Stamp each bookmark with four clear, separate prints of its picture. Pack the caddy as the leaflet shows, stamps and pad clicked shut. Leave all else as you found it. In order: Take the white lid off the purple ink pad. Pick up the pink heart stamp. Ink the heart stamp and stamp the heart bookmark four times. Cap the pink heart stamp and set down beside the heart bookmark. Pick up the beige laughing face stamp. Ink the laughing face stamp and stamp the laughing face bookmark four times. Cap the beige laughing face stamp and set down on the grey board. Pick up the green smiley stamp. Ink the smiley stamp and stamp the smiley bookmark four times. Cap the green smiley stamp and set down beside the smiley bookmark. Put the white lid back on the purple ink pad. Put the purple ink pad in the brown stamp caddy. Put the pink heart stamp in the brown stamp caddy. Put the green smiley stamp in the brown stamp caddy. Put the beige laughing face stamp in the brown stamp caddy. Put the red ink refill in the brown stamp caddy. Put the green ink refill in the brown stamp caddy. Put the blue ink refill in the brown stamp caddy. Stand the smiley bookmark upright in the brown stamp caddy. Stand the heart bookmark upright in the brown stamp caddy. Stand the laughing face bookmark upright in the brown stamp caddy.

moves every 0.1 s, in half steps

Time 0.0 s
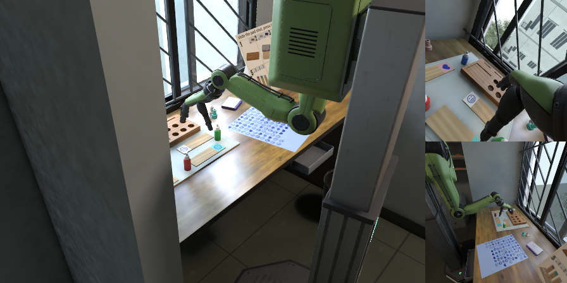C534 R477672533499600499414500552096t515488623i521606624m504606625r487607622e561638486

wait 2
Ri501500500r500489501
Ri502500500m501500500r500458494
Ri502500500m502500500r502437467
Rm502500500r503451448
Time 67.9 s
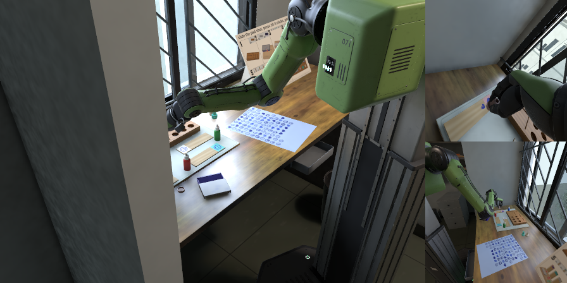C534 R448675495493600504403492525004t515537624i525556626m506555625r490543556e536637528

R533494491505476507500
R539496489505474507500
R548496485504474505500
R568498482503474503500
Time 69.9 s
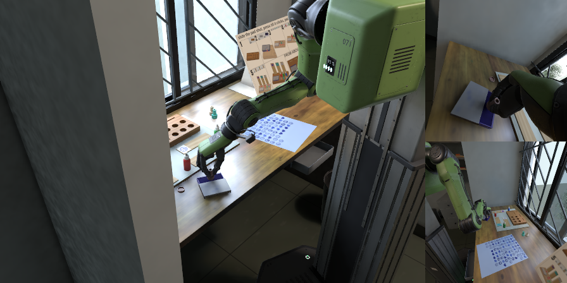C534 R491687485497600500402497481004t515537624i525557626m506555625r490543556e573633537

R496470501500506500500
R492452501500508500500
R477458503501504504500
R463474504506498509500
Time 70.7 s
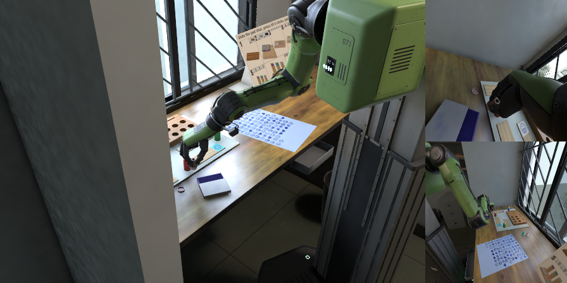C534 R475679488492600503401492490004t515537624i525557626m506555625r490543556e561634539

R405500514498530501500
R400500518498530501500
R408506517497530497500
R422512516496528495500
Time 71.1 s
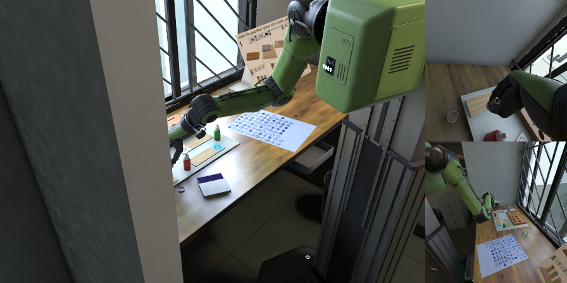C534 R456680490494600503401493512004t515537624i525557626m506555625r490543556e546639530

R439518514498524494500
R453522512498520494500
R471528509499510496500
R485530506499500498500
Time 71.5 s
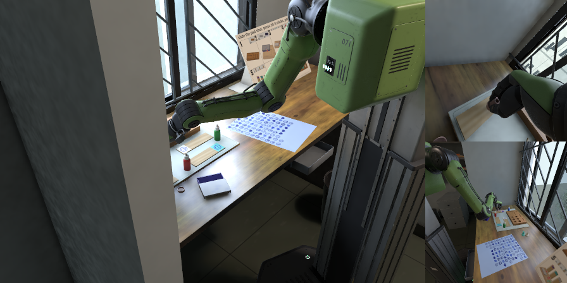C534 R448685492498600501403498523004t515537624i525557626m506555625r490543556e538640523

R495526504
R498516501501496502500
R501510502500498500500
R501510502
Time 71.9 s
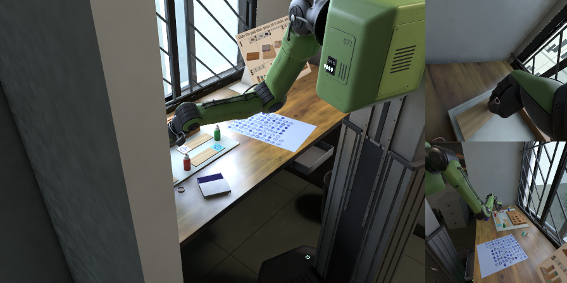C534 R447687492497600501402497521004t515537624i525556626m506555625r490543556e538641522

hold
hold
R501502504499502498500
R503490503499504498500
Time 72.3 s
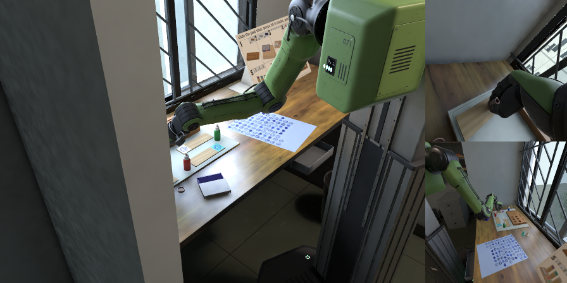C534 R447687492497600501402497522004t515537624i525556626m506555625r490543556e538641523

R503470501499508498500
R506452498500510500500
R514456497501502502500
R524474495504490505500
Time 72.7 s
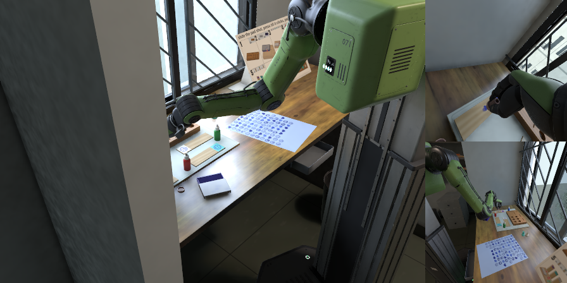C534 R449679492496600502403496525004t515537624i525557626m506555625r490543556e537640524

R538492493505478507500
R550498491506472509500
R567500489505472507500
R576498485503474503500
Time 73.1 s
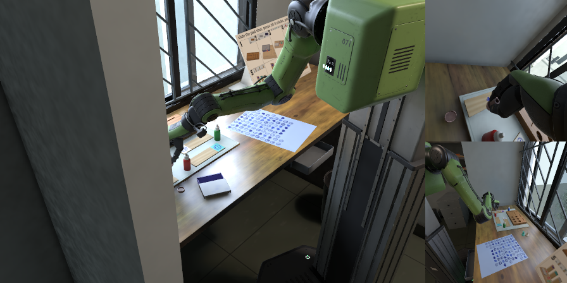C534 R458678491492600504401491508004t515537624i525557626m506555625r490543556e546638531

R590500482502474499500
R598502482501472497500
R595506484499474498500
R582510485499478496500
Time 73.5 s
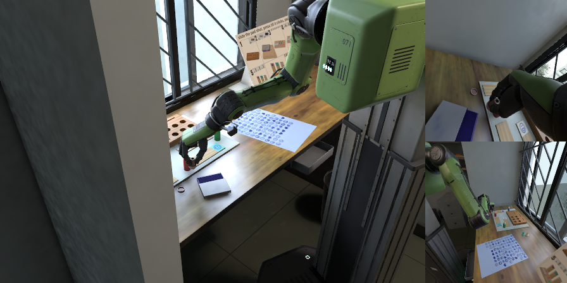C534 R479679487492600503401492487004t515537624i525557626m506555625r490543556e560634539

R572522486497486493500
R564532488496494491500
R546540490496496491500
R526540494
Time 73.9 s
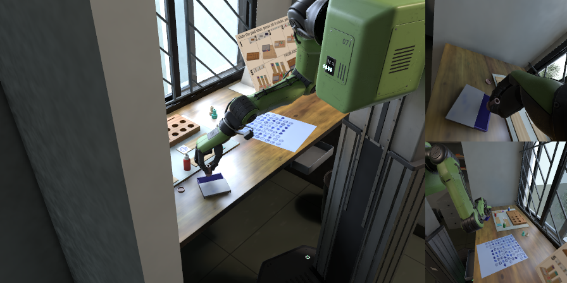C534 R490685485497600501402497482004t515537624i525557626m506555625r490543556e571633539

R512532497499498498500
R504520499499498498500
R502510499
hold
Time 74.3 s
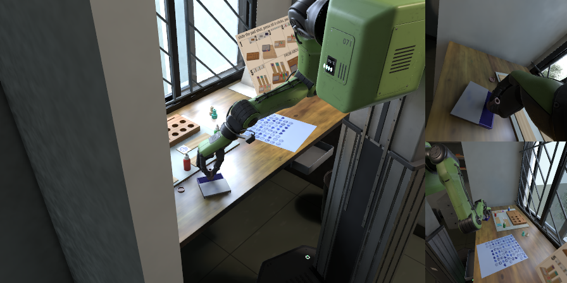C534 R490687485497600500402497481004t515537624i525556626m506555625r490543556e573633537

hold
hold
R501502504
R500490504501502497500
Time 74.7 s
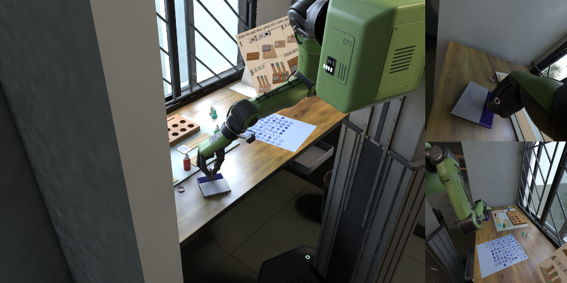C534 R491687485497600500402497481004t515537624i525557626m506555625r490543556e573633537

R497470503500506500500
R494452500500508500500
R487458501501504504500
R477472501502498506500
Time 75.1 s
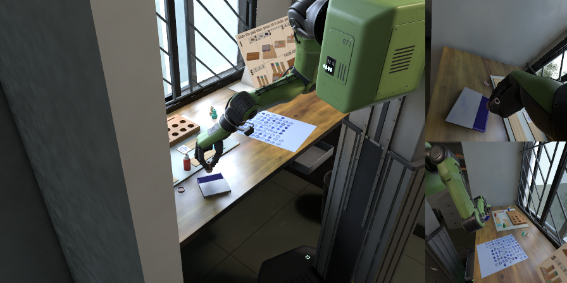C534 R489680485496600501401496484004t515537624i525557626m506555625r490543556e570632540

R468488502503494507500
R460496501504496509500
R448498504502504506500
R435498504501516502500
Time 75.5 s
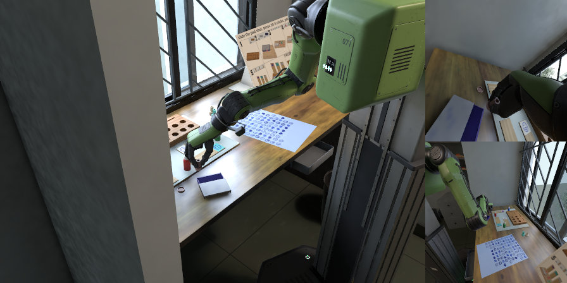C534 R480679486491600503402492485004t515537624i525557626m506555625r490543556e564633539

R419500506500524500500
R404502508497528499500
R404506508497530499500
R413512509496528495500
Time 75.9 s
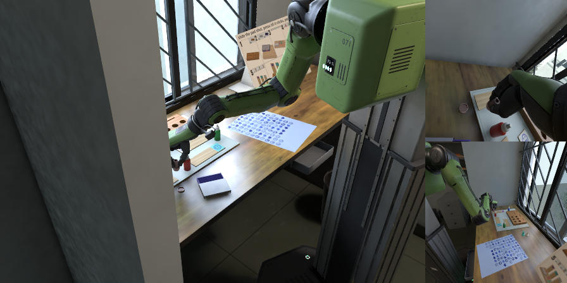C534 R461680487493600502400493505004t515537624i525557626m506555625r490543556e551639530

R432518508498524494500
R449522507498518494500
R470528505499510496500
R484532504499500498500
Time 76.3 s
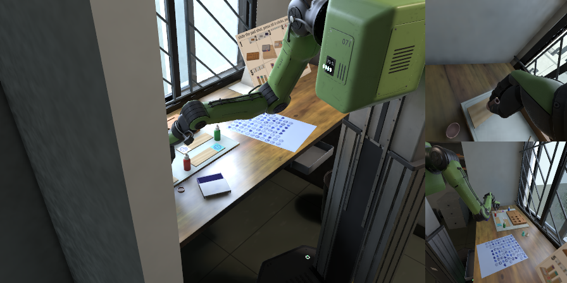C534 R452685488498600501401498515004t515537624i525557626m506555625r490543556e542641523

R494526502
R499516503
R501510502500498500500
hold
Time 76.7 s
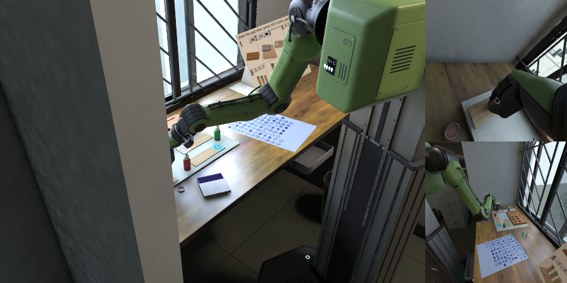C534 R452687488497600501401497513004t515537624i525556626m506555625r490543556e542642522

hold
hold
R501502504499502498500
R503490503499504498500
R503470501501508497500
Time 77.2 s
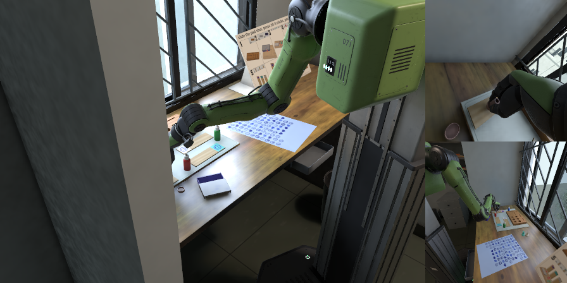C534 R452687488497600501401497515004t515537624i525557626m506555625r490543556e542642522

R506452500500508500500
R513456499501502502500
R521476498501492504500
R525490497502486506500
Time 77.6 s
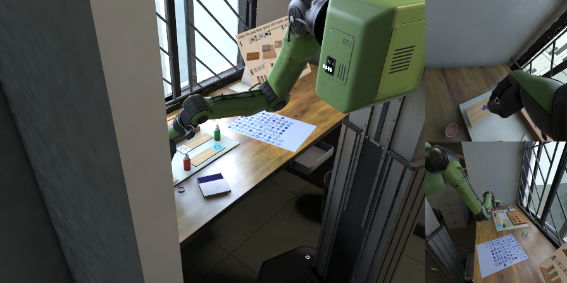C534 R454679488496600501402496517004t515537624i525557626m506555625r490543556e542640525

R529496497502484506500
R535498497502482506500
R547500494502480506500
R568502492503478501500
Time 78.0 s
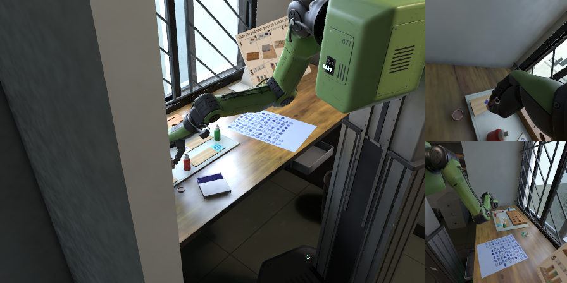C534 R461678487491600503400491503004t515537624i525557626m506555625r490543556e549639530

R587502491502478499500
R598502491501476497500
R598506491501476497500
R587520491498482494500t504518494
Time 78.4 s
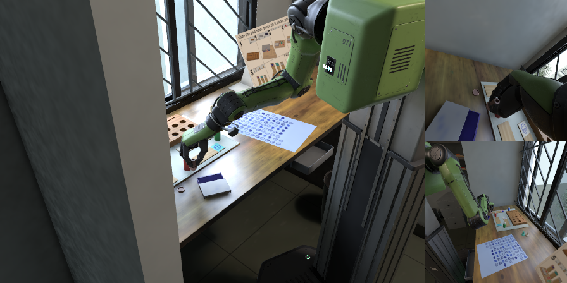C534 R480679486492600503401492486004t515537624i525557626m506555625r490543556e563634538

R572534493496492491500
R547542494496496491500
R525542497
R510532498499498498500
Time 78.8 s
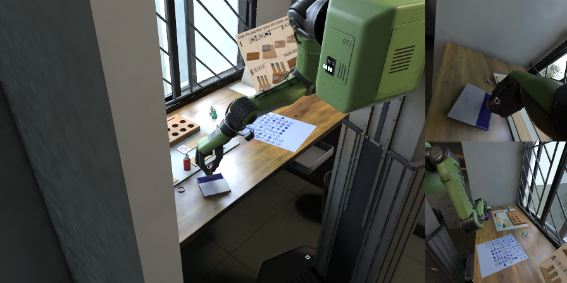C534 R490686485497600500402497482004t515537624i525557626m506555625r490543556e572633538

R504520500
hold
hold
R501508502
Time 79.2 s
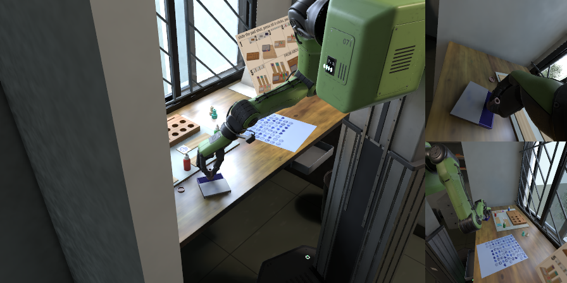C534 R490687485497600500402497481004t515537624i525556626m506555625r490543556e573633537

hold
hold
R501500502
R499490503501502497500
R496470501500506500500
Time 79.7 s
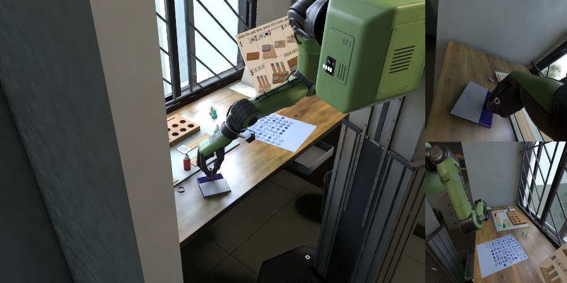C534 R490686485497600500402497482004t515537624i525557626m506555625r490543556e573633537

R489452500500508500500
R473458498501508504500
R449474497502506506500
R423490496503506507500
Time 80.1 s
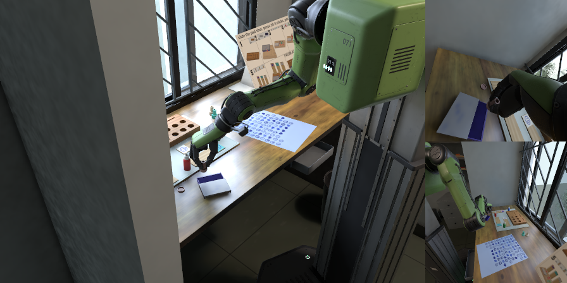C534 R483679485494600501401495487004t515537624i525557626m506555625r490543556e567634538

R406500496503510507500
R400512499501518502500
R403516500499526496500
R418518498497526493500
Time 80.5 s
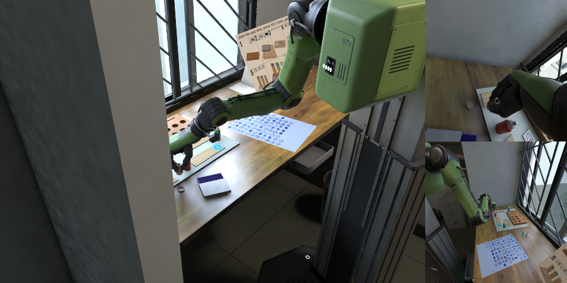C534 R464682484495600502400495501004t515537624i525557626m506555625r490543556e553640528

R435516500498520494500
R460522501499510496500
R480528504
R494526502500498500500
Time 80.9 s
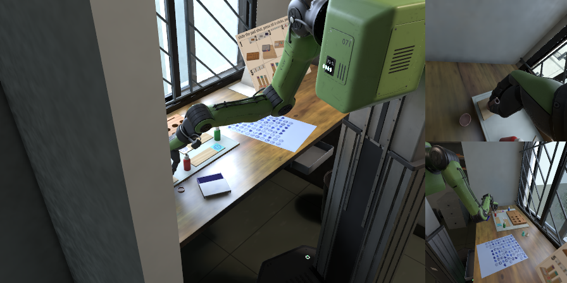C534 R456687484498600501400498507004t515537624i525556626m506555625r490543556e545643521

R498516501
R501510502500498500500
R501510502
hold
hold
